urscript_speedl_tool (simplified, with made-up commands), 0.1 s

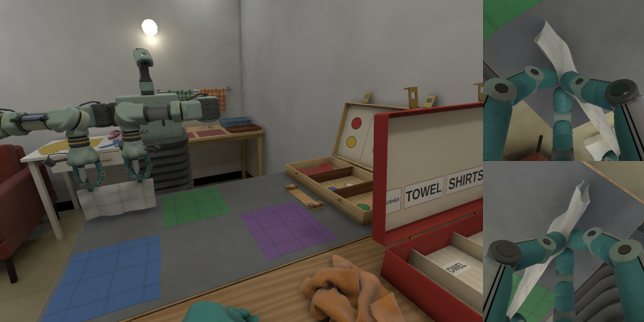R -547 339 706, 3 100 -9, -35 9 93, 5, tips 0 -7 146, 10 7 147, -11 8 147. L -395 338 763, 3 100 -9, 35 -9 -93, 5, tips 0 6 145, 11 -7 147, -11 -7 147. Base. Camera 484, -1 34 94, 100 3 0

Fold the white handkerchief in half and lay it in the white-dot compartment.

right: speedl(in_tool([-0.052, -0.074, -0.026, 0.14, 0.01, 0.14]), a=5)
right: rq_move(252)
right: set_thumb([0.000, 0.000, 0.000])
right: set_index([0.000, 0.000, 0.000])
right: set_middle([0.000, 0.000, 0.000])
left: speedl(in_tool([0.042, 0.083, -0.020, -0.04, 0.00, 0.06]), a=5)
left: rq_move(252)
left: set_thumb([0.000, 0.000, 0.000])
left: set_index([0.000, 0.000, 0.000])
left: set_middle([0.000, 0.000, 0.000])
set_base([0.000, 0.000, 0.00])
